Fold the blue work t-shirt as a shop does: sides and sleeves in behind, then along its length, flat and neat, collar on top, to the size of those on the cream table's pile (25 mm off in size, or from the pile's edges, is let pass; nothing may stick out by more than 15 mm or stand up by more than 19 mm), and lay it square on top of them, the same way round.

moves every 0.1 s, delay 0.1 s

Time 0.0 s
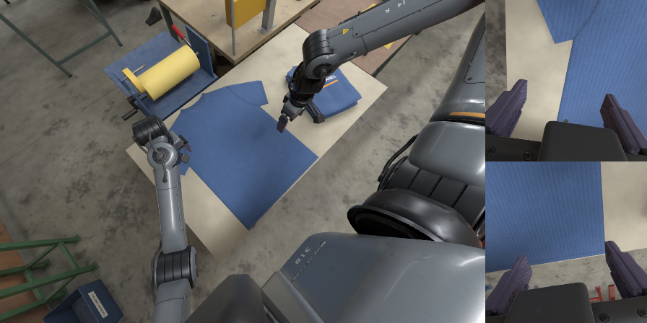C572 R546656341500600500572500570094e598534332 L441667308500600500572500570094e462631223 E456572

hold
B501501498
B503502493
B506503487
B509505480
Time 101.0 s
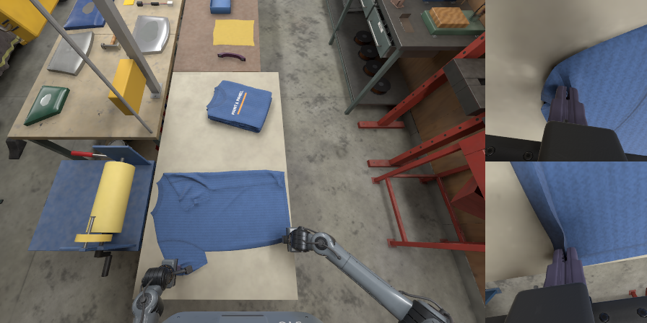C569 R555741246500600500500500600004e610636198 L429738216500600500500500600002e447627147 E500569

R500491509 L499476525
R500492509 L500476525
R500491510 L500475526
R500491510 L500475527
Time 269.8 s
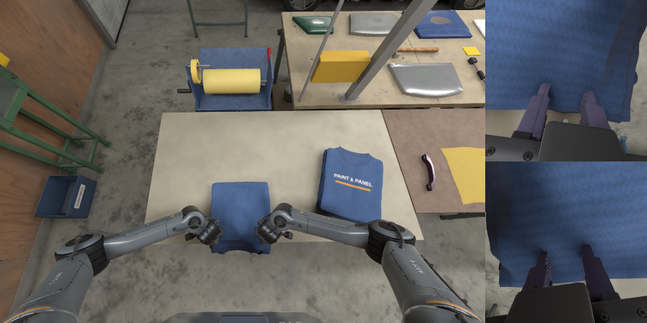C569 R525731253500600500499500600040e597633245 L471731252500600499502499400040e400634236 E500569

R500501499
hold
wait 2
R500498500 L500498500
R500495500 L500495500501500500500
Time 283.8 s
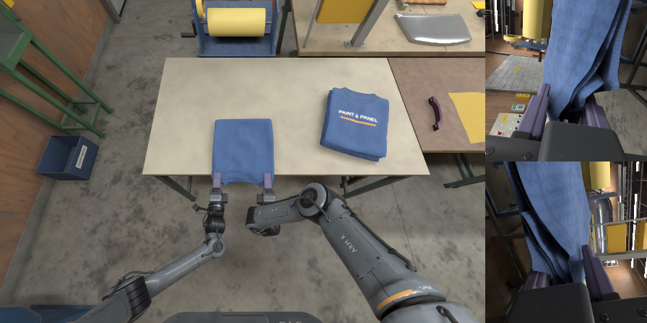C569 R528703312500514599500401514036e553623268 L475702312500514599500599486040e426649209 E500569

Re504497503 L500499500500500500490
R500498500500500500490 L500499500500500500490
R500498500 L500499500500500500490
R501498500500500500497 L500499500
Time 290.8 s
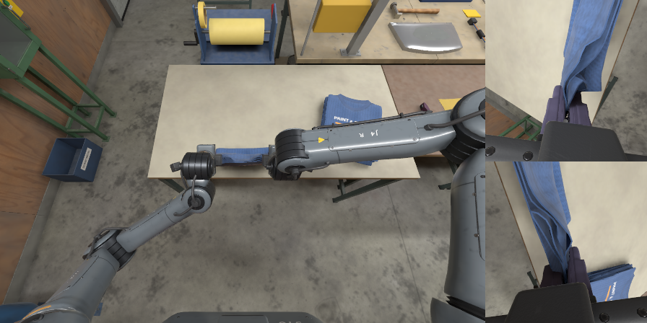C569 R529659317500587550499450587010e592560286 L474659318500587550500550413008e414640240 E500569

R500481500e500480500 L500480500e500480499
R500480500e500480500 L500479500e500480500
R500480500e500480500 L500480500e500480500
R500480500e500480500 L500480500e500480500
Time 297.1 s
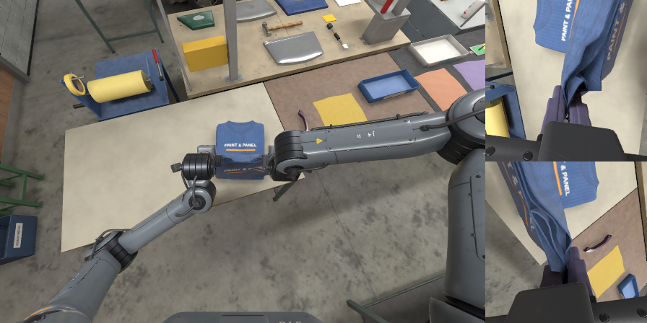C569 R529660317501587550500450587010e591560286 L474660318500587550501550413008e415640238 E500569

R500515500e500515500 L500515500e500515500
R500514500e500515500 L500514500e499515501
R500508500 L500508500e499509501
Le499503501
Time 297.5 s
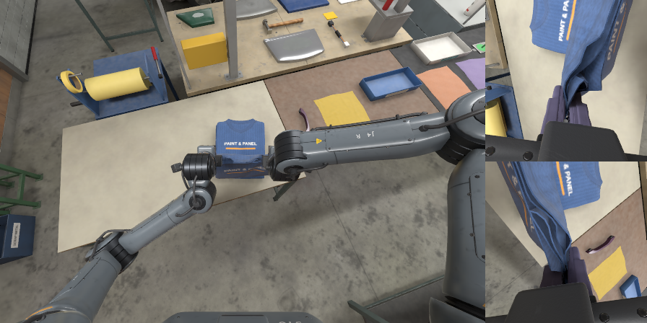C569 R529660317501587550500450587010e591560286 L474660317500587550501550413008e415640238 E500569

hold
hold
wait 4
R499500501499500500500 L499500501499500500500
R498501501498500500500 L498501501498500500500
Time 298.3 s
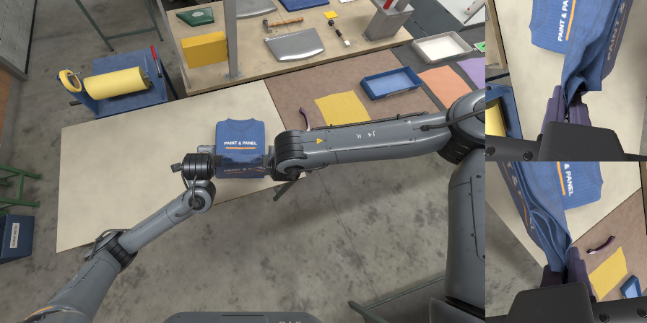C569 R529660317501587550500450587010e591560286 L474660317500587550501550413008e415640238 E500569

R497501501496500500500 L497501501496500500500
R496501501495500500500 L496502501495500501500
R496502503494500500500 L495502503495501501500
R495504504493500501500 L495503504493500500500
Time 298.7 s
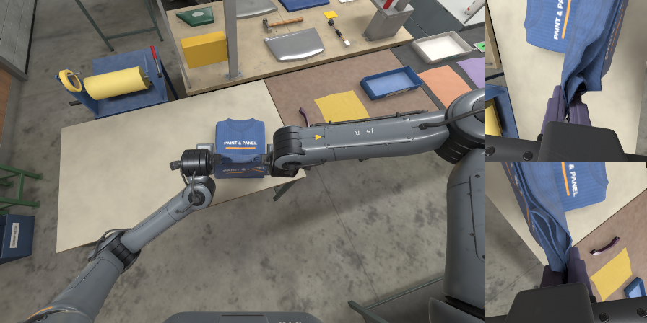C569 R527661318501589545499455589010e590560287 L473661318500589545500545411008e417640239 E500569

R495504505492501501500 L496505504492500500500
R496504506491501500500 L495505506492500501500
R496505507492500500500 L496505508492500501500
R497506508493500501500 L497505509493500500500
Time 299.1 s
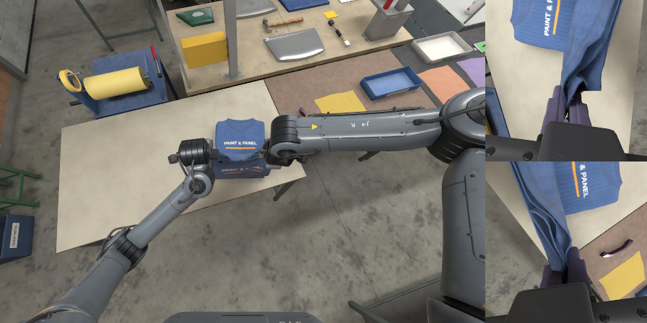C569 R525662320500594534500466594010e589561287 L471663320500594535500535406008e422641240 E500569

R499507509494500500500 L499507509494500500500
R500508510495500500500 L500508510495500500500
R501508511495500500500 L501508511495500500500
R501509511495500500500 L501508511495501500500
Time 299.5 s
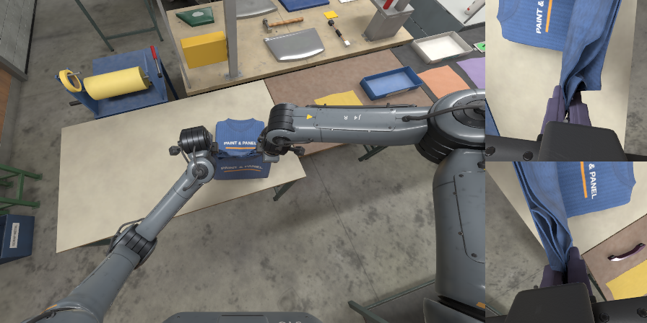C569 R525666324500597525500475597010e586563288 L470666324500597525500525403008e428641243 E500569

R500509512496500500500 L500508512496500500500
R500508512497500500500 L500508512497500500500
R501508513498500500500e491502503 L500508513498500500500
R500509513498500500500 L500509513498500500500
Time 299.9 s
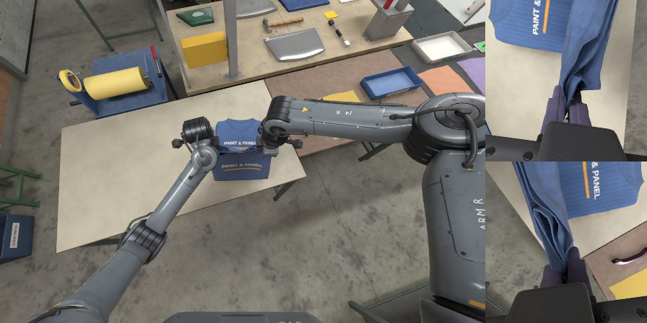C569 R525670329500598519500481598010e583566289 L470670329500598519500519402008e435640246 E500569

R500509513497500500500 L500509512497500500500
R500509512497500500500 L500509513
R500509512498500500500 L500509513498500500500
R500509512498500500500 L500510511497500500500
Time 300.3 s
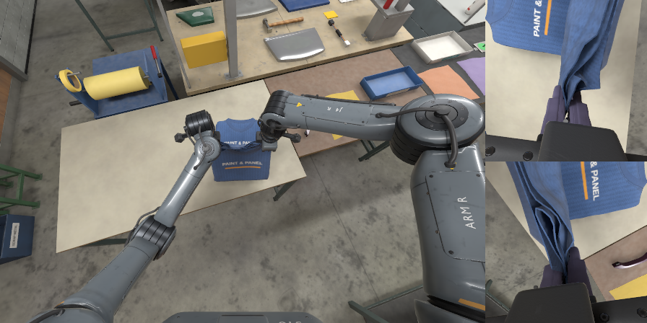C569 R525673335500599515500485599010e578568290 L470673335500599515500515401008e442639249 E500569

R500509511498500500500 L500508511
R500508510498500500500 L500507510499500501500
R500507507 L500507507498500501500
R500506506499500500500 L500506506
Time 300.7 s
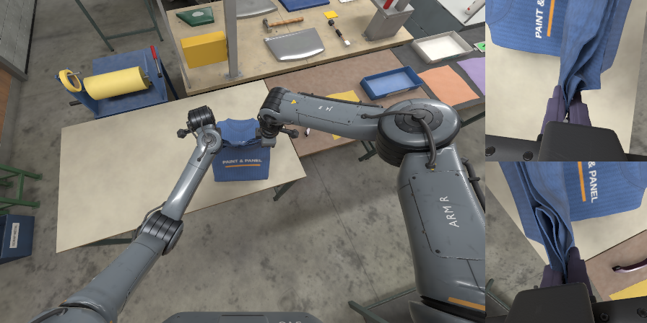C569 R525677340500599512500488599010e574571290 L470677340500599512500512401008e447637252 E500569

R500504504499500500500 L500504505
R500502503499500500500 L500503503
R501501502 L500501501499500500500e504496503
hold
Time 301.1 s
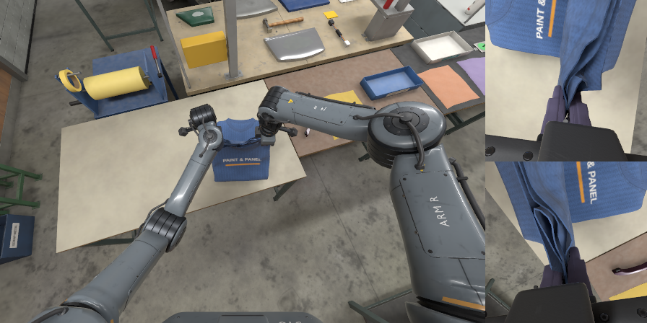C569 R525679342500599511500489599010e571573291 L471680342499599511500511401008e449635253 E500569

hold
L499501500500500500500
hold
hold
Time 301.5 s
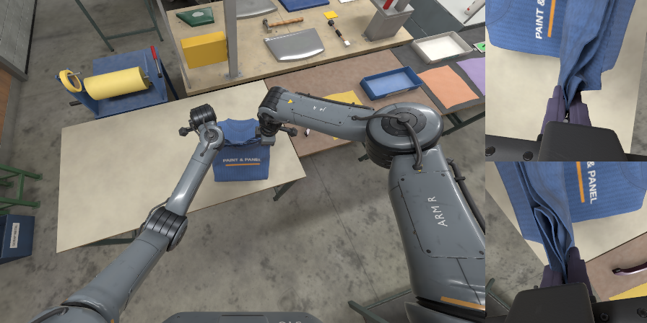C569 R525680342500599511500489599010e571573291 L470680342500599510500510401008e450635254 E500569

hold
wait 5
Re505510498
R499500500e508519496
Re506521496
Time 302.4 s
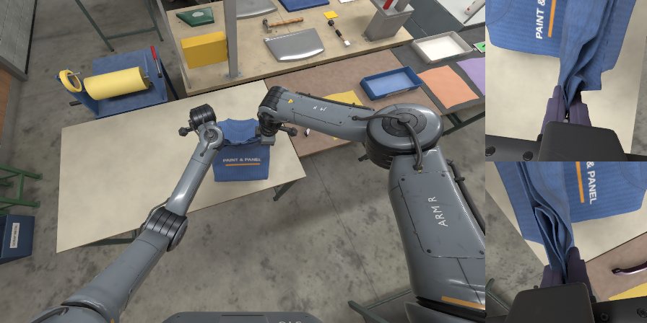C569 R525680342500599511500489599010e572575290 L470680342500599510500510401008e450635254 E500569

Re504522496
Re505521495
Re503521495
Re502520494
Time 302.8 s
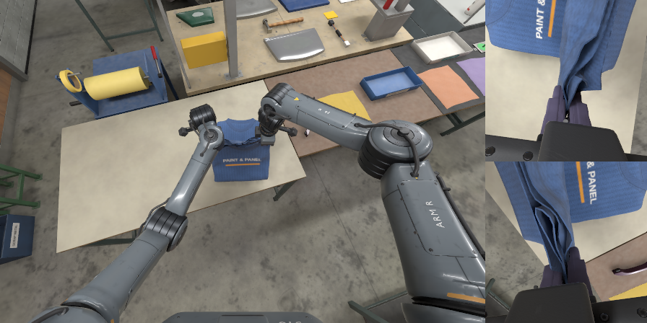C569 R525680342500599511500489599010e575584288 L470680342500599510500510401008e450635254 E500569

Re501519494
Re500519494
Re499519493
R500500500e498519493
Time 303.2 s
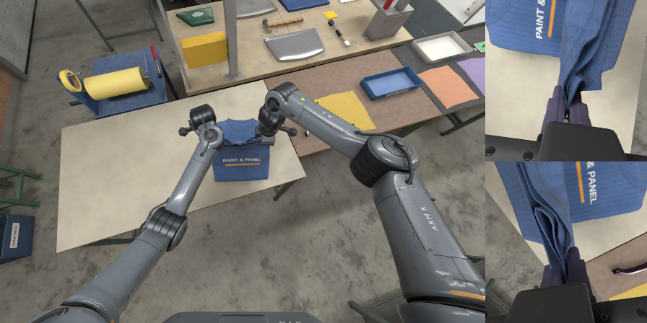C569 R525680342500599511500489599010e575593286 L470680342500599510500510401008e450635254 E500569

R500500501e496514495
R500500502499500500500e495504499 L500500502499500500500
R499500505498500500500e492495503 L500499505498500500500
R499500507498500500500 L500499508498500500500
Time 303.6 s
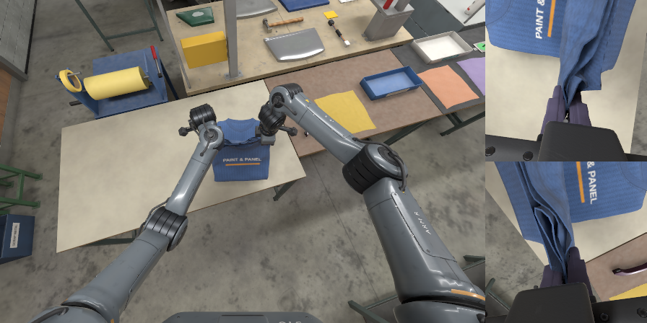C569 R525680343500600510500490600010e574599284 L470680342500600510500510400008e450635255 E500569

R499499508497500500500 L499499509497500500500
R499500509496500500500 L499500510497500499500
R499500511496500500500 L499499511497500500500
R499499511497501500500 L499499510496500500500
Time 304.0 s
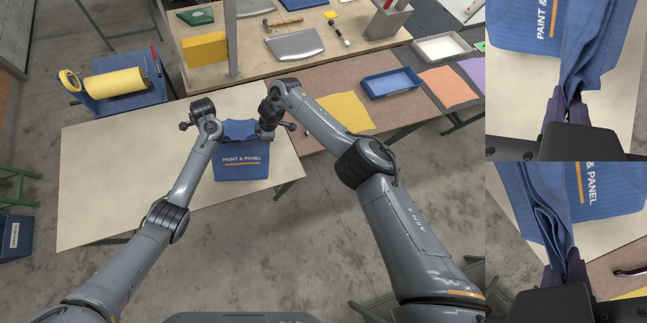C569 R525680346500600505500495600010e567595286 L470680346500600506500506400008e453631259 E500569

R499495518 L499499510496500500500
R499492523e457484501 L499500510497500500500
R499499509498500500500e457485498 L499499509498500500500
R495511495496498500500e479495497 L499499507498500500500
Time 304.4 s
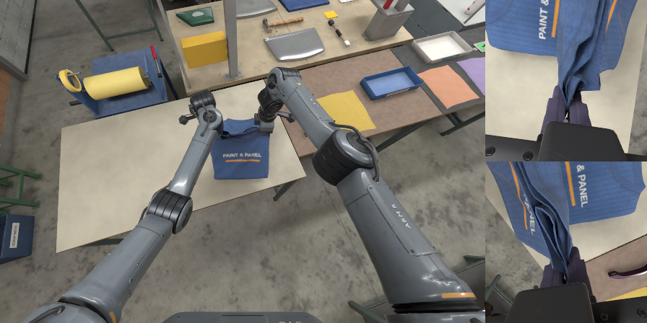C569 R524677354499600504501496600010e551589287 L470680351500600500500500400008e455625265 E500569

R493507501e504507499 L499500506497500500500
R501501504497501499500e517515499 L500500507
R508496508496502499500e512509499 L500499508498500500500
R506499506495501500500e503498501 L499500508497500500500
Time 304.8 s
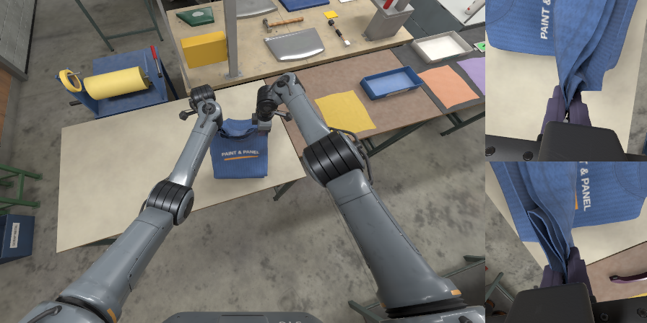C569 R522680354500600499499501600010e549591286 L469680354500600497500497400008e457619270 E500569

R500500506497500500500 L499499507
R498499505499500500500 L500499505499500500500
R500500502499500500500 L500500502499500500500
hold
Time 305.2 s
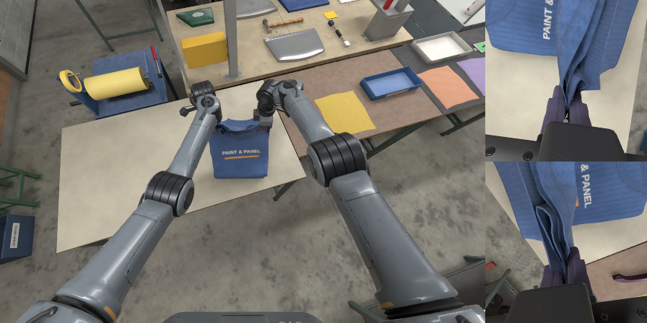C569 R524680356500600493500507600010e549590286 L469680357500600494500494400008e458613274 E500569

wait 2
L500500500
hold
L499500500
hold
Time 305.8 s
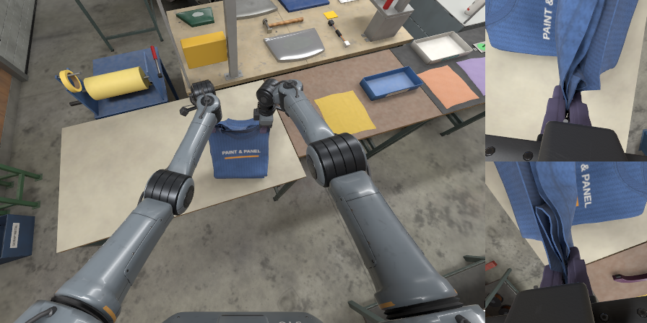C569 R524680357500600493500507600010e549590286 L469680357500600493500493400008e458613274 E500569

hold
hold
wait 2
R500500498 L500499498 B502501500
R500500495 L500499495 B505501500
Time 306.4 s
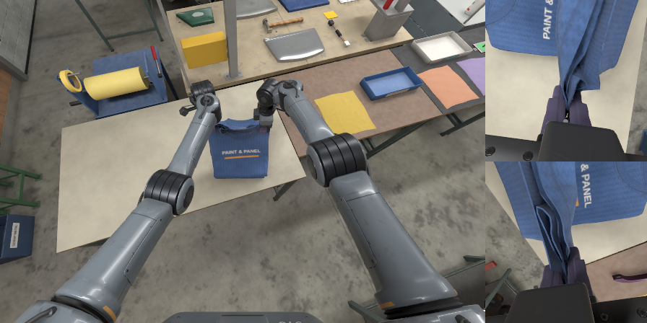C569 R524680356500600493500507600010e549590286 L469680357500600493500493400008e458613274 E500569

R500499493e502501500 L499500492 B508500500
R501499490 L500500490499500500500 B511500500
R501500487 L501500488 B512500500
R500499487 L500499488 B513501500
